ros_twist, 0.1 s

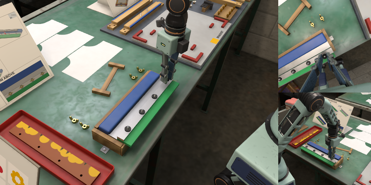R 451 17 923, 0 0 -100, 4 -100 0, 18. Base. Camera 12 571 1520, 51 -49 -70, -65 -75 5

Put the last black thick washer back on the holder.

twist: {linear: {x: -0.009, y: 0.003, z: -0.020}, angular: {x: 0.00, y: 0.00, z: 0.00}}
gripper: {position: 0.000}
cmd_vel: {linear: {x: 0.000, y: 0.000}, angular: {z: 0.00}}
